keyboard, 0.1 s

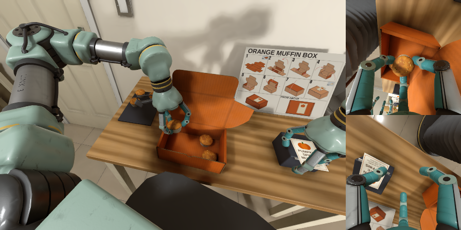R 371 378 200, 1 100 1, -98 0 21, 80, tips 0 -48 146, 41 24 147, -41 24 147. L 6 382 326, 23 96 -13, -49 23 84, 43, tips 0 30 146, 25 -14 146, -25 -14 145. Base. Head 28 45. Camera 517, 0 71 70, 100 0 0

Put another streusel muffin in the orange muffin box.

L> a3 f2 j1 x15
